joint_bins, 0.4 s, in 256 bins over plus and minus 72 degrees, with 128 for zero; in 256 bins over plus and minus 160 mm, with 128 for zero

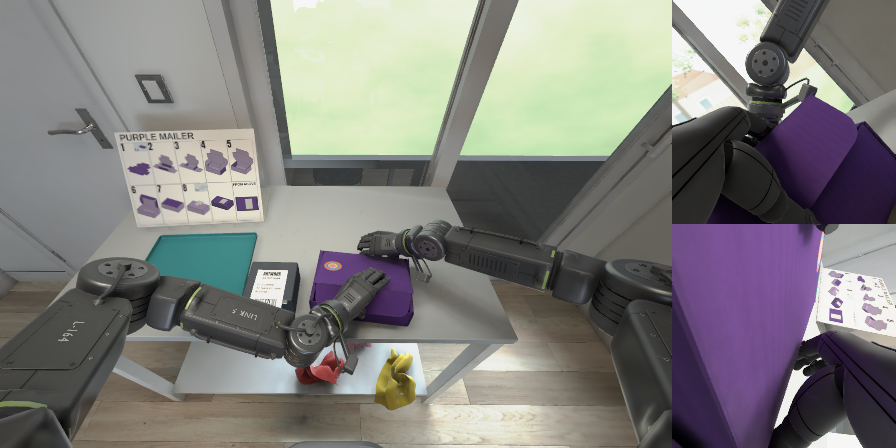R joints 68 44 -93 91 74 -25 -41, 576 -119 853, 47 -3 -88, 15 99 4, 81, tips 14 -7 103, 18 86 105, 4 89 105, -11 90 102, -24 88 86. L joints 65 27 -112 118 -31 -55 101, 422 -85 895, 45 -44 -78, -56 54 -63, 81, tips 14 12 103, 18 -90 104, 3 -88 106, -11 -86 102, -23 -85 87. Torso joints 743. Base. Head 0 45. Camera 134 0 1416, 71 0 -71, 0 -100 0

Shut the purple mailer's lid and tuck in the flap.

128 128 128 128 128 128 128 249 128 128 128 126 123 129 128 128 128 128 128 128 128 128 128 147 121 128 123 173 134 115 204 128 127 129 128 130 128 128 131 128 128 132 128 128 130 129 128 128 128 128 128 128
